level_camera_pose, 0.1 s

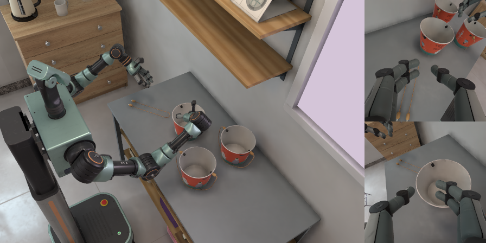R 69 1339 1141, -27 65 71, 96 16 21, 38, tips 0 -28 146, 12 27 146, -12 27 146. L -132 1338 1360, 69 65 -32, -25 -20 -95, 21, tips 0 19 146, 12 -19 146, -12 -18 147. Base. Camera 1576, 3 77 63, 100 -4 0
R517835535473565571596516521038t500500500i500500500m500500500 L467835590569565468475480405021t500500500i500500500m500500500 B500500500

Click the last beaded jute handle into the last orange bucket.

L467834590569565468475480405021 B501513497
